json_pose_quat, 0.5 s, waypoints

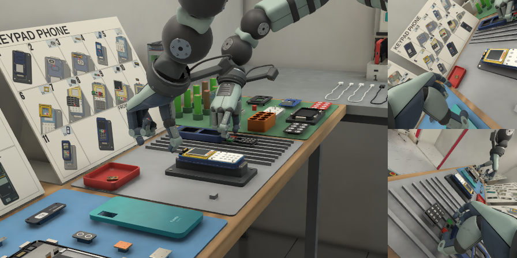R 490 -124 15, -7 1 -100, -3 100 1, 22, tips 13 16 90, 14 64 92, 5 37 62, -8 33 56. L 483 206 93, -5 -2 -100, -96 28 4, 40, tips 13 -3 97, 13 -76 98, 5 -36 62, -8 -34 55. Base. Camera 62 909 354, 43 -86 -28, -90 -44 -2
{"right": {"position": [0.490, -0.124, 0.015], "rotation": [0.033, 0.017, -0.999, -0.005], "gripper": 0.022, "thumb": [0.013, 0.016, 0.090], "index": [0.014, 0.064, 0.092], "middle": [0.005, 0.037, 0.062], "ring": [-0.008, 0.033, 0.056]}, "left": {"position": [0.483, 0.206, 0.093], "rotation": [0.023, 0.601, -0.799, -0.007], "gripper": 0.040, "thumb": [0.013, -0.003, 0.097], "index": [0.013, -0.076, 0.098], "middle": [0.005, -0.036, 0.062], "ring": [-0.008, -0.034, 0.055]}, "base": [0.000, 0.000, 0.000]}

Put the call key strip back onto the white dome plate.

{"right": {"position": [0.490, -0.123, 0.008], "rotation": [0.033, 0.013, -0.999, -0.005], "thumb": [0.013, 0.016, 0.091], "index": [0.013, 0.064, 0.092], "middle": [0.006, 0.037, 0.062]}, "left": {"position": [0.478, 0.237, 0.098], "rotation": [-0.001, 0.574, -0.819, -0.003], "index": [0.013, -0.075, 0.098], "middle": [0.005, -0.037, 0.062]}}
